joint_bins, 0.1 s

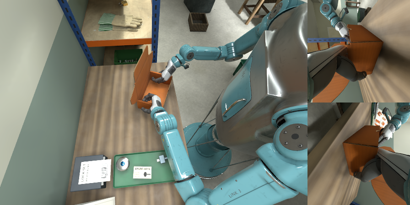R joints 16 25 -29 108 41 -46 -79, 501 -103 29, 75 2 -66, -2 100 0, 5, tips 12 35 123, 21 55 123, 4 55 124. L joints 28 40 -50 112 32 -33 -43, 489 91 46, 72 -5 -69, -5 99 -12, 31, tips 16 -25 124, 21 -73 125, 4 -68 125. Torso joints 307. Base. Camera 342 406 684, 15 -47 -87, -94 -34 2

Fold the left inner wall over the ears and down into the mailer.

128 128 128 128 128 128 128 1 128 128 128 128 128 128 128 128 128 128 128 128 128 128 128 128 59 128 126 128 128 129 128 128 128 128 128 128 128 128
